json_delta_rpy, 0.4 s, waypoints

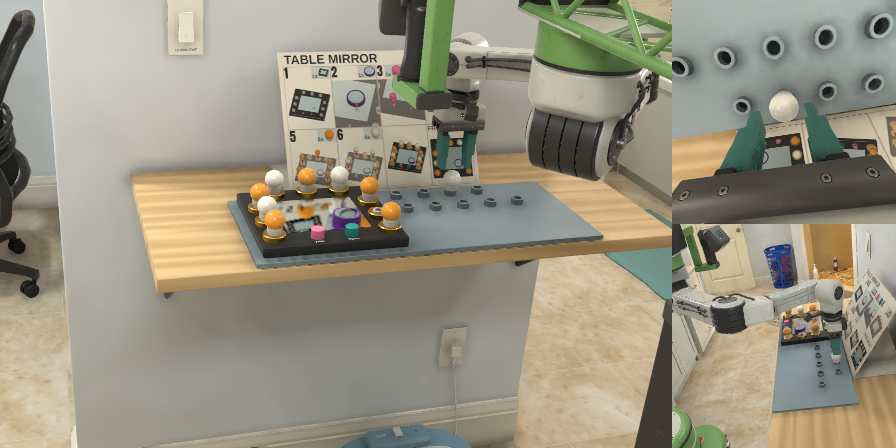R 902 -96 83, 0 0 -100, 0 100 0, 44. Base. Camera -710 668 730, 87 -28 -41, -28 -96 5

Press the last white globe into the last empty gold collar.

{"arm": {"position": {"x": -0.1, "y": 0.0, "z": -2.5}, "rotation": {"roll": -0.1, "pitch": 0.0, "yaw": 0.0}}}
